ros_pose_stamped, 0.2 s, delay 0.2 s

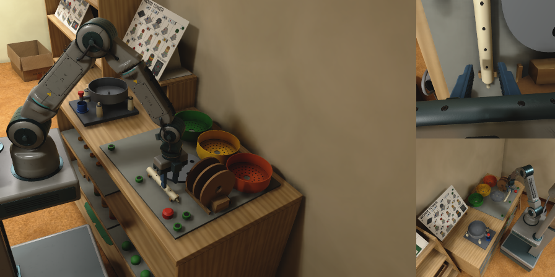R 455 -225 67, 0 0 -100, 99 17 0, 36. Camera 21 -1099 942, 45 69 -57, 87 -48 11
pose: {position: {x: 0.4553, y: -0.2253, z: 0.0669}, orientation: {x: -0.645, y: -0.764, z: -0.001, w: 0.000}}
gripper: {position: 0.0363}

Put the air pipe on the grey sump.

pose: {position: {x: 0.4566, y: -0.2256, z: 0.0331}, orientation: {x: -0.647, y: -0.762, z: -0.001, w: -0.002}}
